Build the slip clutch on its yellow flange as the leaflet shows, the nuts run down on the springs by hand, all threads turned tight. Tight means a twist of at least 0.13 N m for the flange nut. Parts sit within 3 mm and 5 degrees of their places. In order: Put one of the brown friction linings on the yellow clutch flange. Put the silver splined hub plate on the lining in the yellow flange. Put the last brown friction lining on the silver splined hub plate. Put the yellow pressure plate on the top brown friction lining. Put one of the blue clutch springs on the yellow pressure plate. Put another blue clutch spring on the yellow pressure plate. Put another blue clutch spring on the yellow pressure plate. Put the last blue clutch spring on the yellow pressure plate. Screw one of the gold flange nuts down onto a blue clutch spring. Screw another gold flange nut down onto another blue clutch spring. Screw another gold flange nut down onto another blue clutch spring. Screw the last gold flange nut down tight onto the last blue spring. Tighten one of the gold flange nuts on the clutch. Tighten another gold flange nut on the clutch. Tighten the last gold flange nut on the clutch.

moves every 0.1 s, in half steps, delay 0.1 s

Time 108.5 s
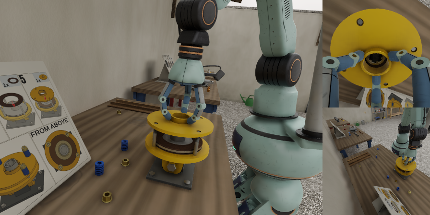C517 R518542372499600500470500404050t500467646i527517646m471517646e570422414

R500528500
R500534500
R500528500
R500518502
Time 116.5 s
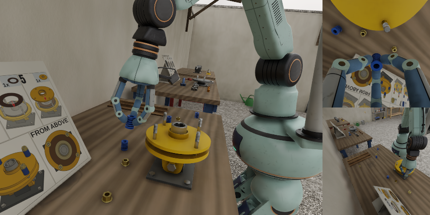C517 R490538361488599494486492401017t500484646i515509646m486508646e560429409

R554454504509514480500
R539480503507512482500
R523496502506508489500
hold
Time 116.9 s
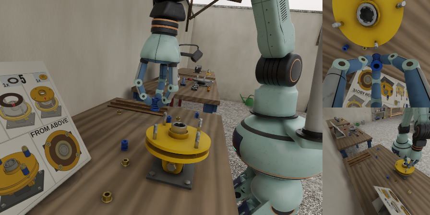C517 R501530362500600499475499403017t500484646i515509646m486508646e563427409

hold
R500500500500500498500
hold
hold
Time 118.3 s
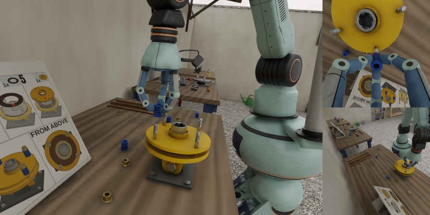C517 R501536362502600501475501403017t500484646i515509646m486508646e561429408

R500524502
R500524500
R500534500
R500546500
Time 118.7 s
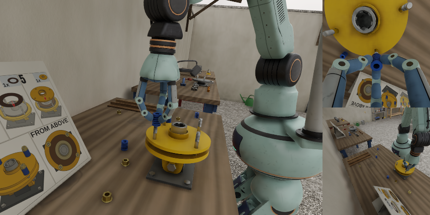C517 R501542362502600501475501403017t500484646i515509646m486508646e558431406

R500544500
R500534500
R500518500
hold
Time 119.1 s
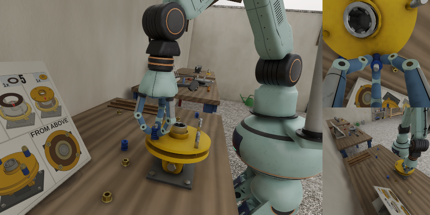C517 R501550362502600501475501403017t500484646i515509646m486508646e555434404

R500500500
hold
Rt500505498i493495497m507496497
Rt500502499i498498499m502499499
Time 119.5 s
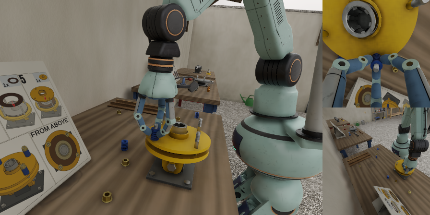C517 R501550362502600501475501403017t500484646i515509646m486508646e555434405

Rt500499500i501501500m499501500
Rt500497500i503502500m497502500
Rt500495500i504503500m496503500
Rt500491500i508504500m492505500
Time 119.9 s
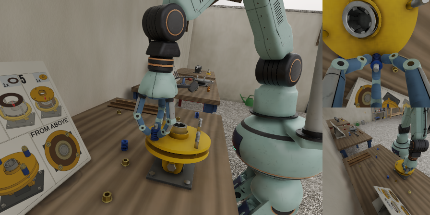C517 R501550362502600501475501403023t500481646i517510646m483510646e555434404

Ri506503500
Ri504502501
R500496500
R500478500
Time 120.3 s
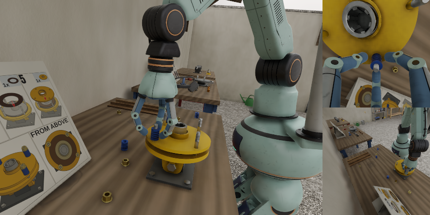C517 R501549362502600501475501403038t500473646i523513647m477514646e556434405

R498458500500502500500
R490442502497516505500
R481438508492532512500
R469454518487544517500
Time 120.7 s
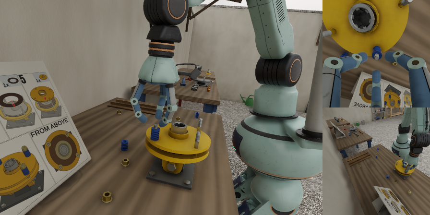C517 R499538363497600498463497407038t500473646i523513647m476514646e560429409

R456480526484552521500
R448502538484560521500
R448518546484562515500
R451534556489562506500
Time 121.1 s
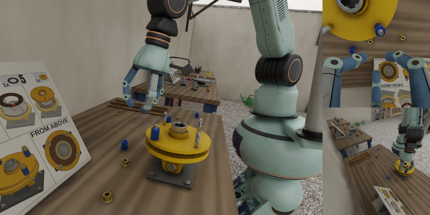C517 R488537371481598490429480433038t500473646i523513647m476514646e562427414

R456550561491562496500
R461562564495564487500
R467568565500560480500
R476568559504556477500
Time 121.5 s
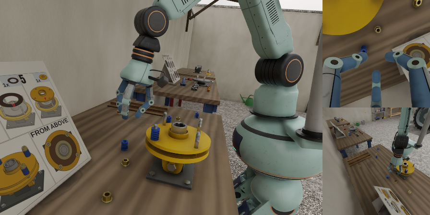C517 R479550385487599495404486474038t500473646i523513647m476514646e551434416

R485564550506548477500
R492554532505538483500
R497538515502526491500
R499520506501514496500
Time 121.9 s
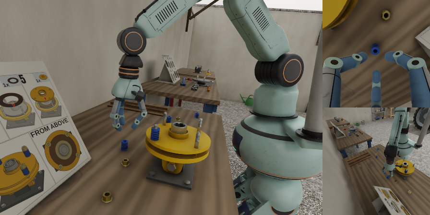C517 R477562393500600500400500505038t500473646i523513647m476514646e541443416

hold
hold
hold
R502516498
R502534498
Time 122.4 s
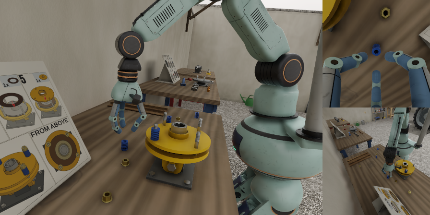C517 R477563393500600500400500505038t500473646i523513647m476514646e540445416

R502548498
R500552498
R500544500
R500532500
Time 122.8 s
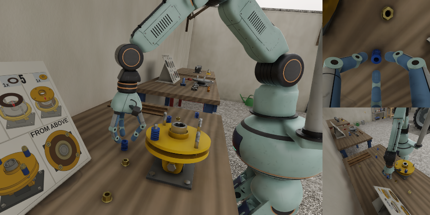C517 R478573392501600500400501505038t500473646i523513647m476514646e536450414

R500516500
hold
hold
Rt500505501i495497500m504497501
Rt500510501m509494501
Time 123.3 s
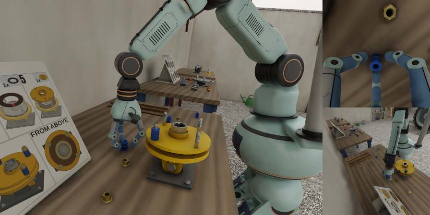C517 R478576392500600500400500505038t500473646i523513647m476514646e535451414

Ri495497499
Ri495497500m505497500
Rt500502499i498499499m502499499
Rt500505498i495497498m506497497
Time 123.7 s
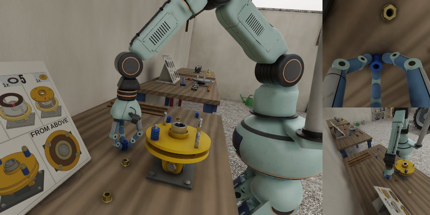C517 R478576392500600500400500505021t500482647i517510647m484509647e535451414

R500498500t500506497i494496497m508496496
R500482500t500505498i495497498m506496497
R500466500t500505498i494497497m506496497
R500460500t500506498i493496497m507495497
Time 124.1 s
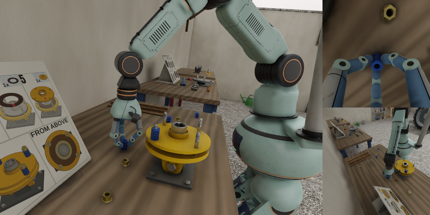C517 R478574392500600500400500505018t500484646i516509646m486508646e537449415

R500464500
R500478500i493496497m508495496
Rt500506497
hold
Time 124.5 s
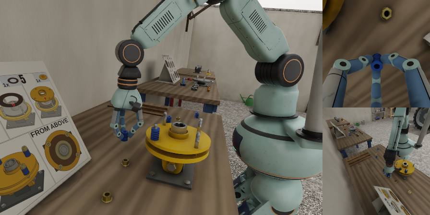C517 R478567392500600500400500505017t500485646i516509646m486508646e539446415

hold
R504484501498498502500
R511464502499494506500t500507497i492496496m509495496
R523442504498490511500i491495496
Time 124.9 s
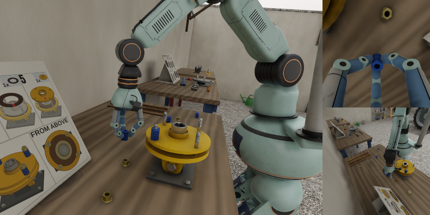C517 R478564393498600499400498503017t500485646i516509646m486508646e542443416

R535428504495488515500m509494495
R549418501495486515500
R560414497496484513500
R568416492501484504500
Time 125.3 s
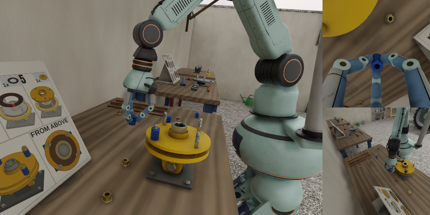C517 R487549393488599496401488494017t500485646i515509646m486508646e559428421

R571422487505484493500t500508496i490495495m510494494
R568434483507484484500
R560446483507484480500
R544470488505488483500
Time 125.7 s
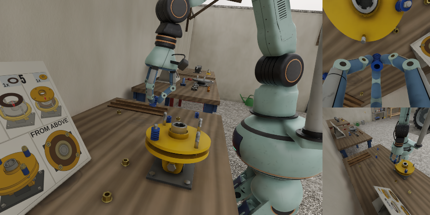C517 R502533390493600498402493482016t500485646i515509646m486508646e572420423

R531490492505490485500
R515500495
hold
hold
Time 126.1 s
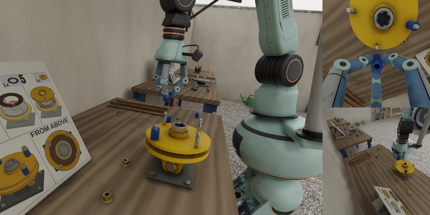C517 R508530389501600500403501476016t500485646i515509646m486508646e572420422

hold
R500518500498500498500
R502534500
R502536500
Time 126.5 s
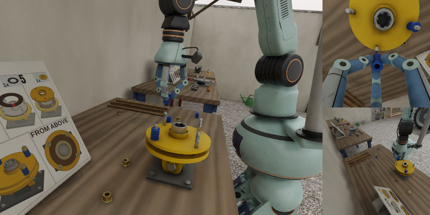C517 R508534389502600499403502476016t500485646i515509646m486508646e570421422

R502530500498500500500
R500526502
R500524502
R500534500
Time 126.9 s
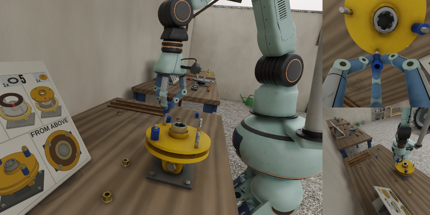C517 R508541389502600499403502476016t500485646i515509646m486508646e568422421

R500546500
R500544500
R500534500
R500518500
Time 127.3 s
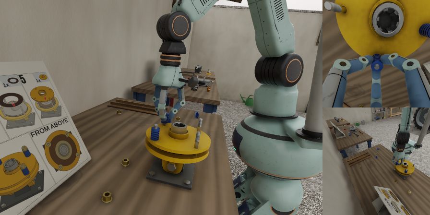C517 R508549389502600499403502476016t500485646i515509646m486508646e563425419

R500506500
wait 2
Rt500504498i495497498m505497498
Rt500501500i499500500m501500500
Rt500498500i502501500m498501500
Rt500496500i504502500m497502500
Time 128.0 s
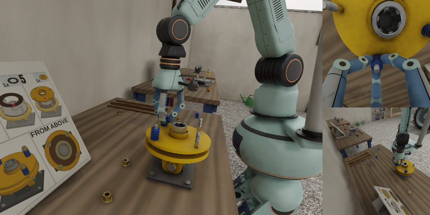C517 R508550389502600499403502476019t500484646i516510646m485509646e562426418

Rt500490500i508505500m492504500
Rt500490500i508504500m492504500
Rt500493500i504502500
hold
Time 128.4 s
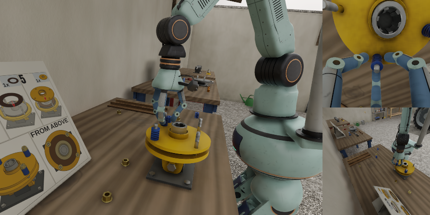C517 R508550389502600499403502476037t500474646i524514646m478513646e562426418

R500488500
R500470500i500500501
R502452510500504502500
R503438528499512506500
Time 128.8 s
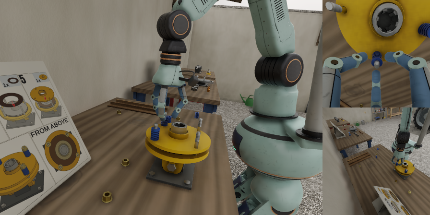C517 R508544389501600499403501477038t500473646i524514647m476513646e566423420

R507448558499520514500
R513480591500526520500
R517506611498530523500
R517520613498530521500
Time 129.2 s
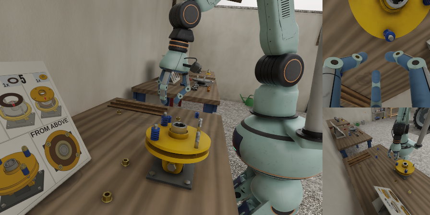C517 R510538407487599498401487496038t500473646i524514647m476513646e579417429

R515528613499530514500
R515534613498528509500
R513536612496528503500
R512538610497528494500
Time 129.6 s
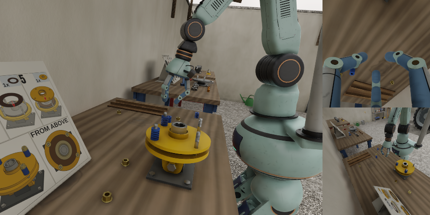C517 R513544432479598498404480518038t500473646i524514647m476513646e582416434

R512542610498530488500
R511544612499530484500
R512546606501526482500
R509546594500524480500
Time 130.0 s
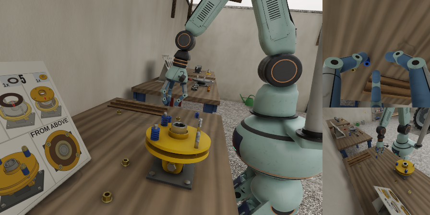C517 R516554456490599500408491538038t500473646i524514647m476513646e571421442

R505544572499522482500
R503540548500518488500
R502528524503512493500
R501512508
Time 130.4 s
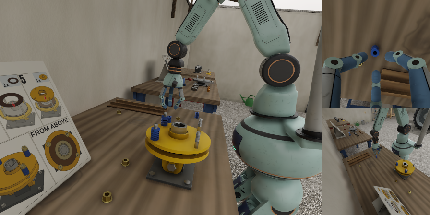C517 R517562468500600500414500551038t500473646i524514647m476513646e562427449

hold
R500500500500500500500
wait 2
R500516500
R502534500
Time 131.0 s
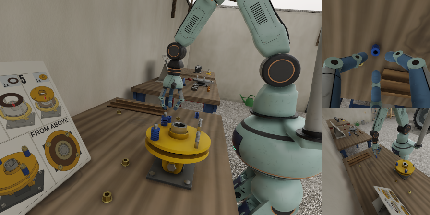C517 R517563468500600500414500551038t500473646i524514647m476513646e561428450

R502548500
R500550500
R500542500
R500532500
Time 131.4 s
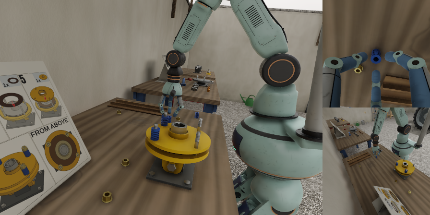C517 R517573468500600500414500551038t500473646i524514647m476513646e554433452

R500518500
hold
hold
Rt500505501i494497500m504498501
Rt500502500i498499499m501500500
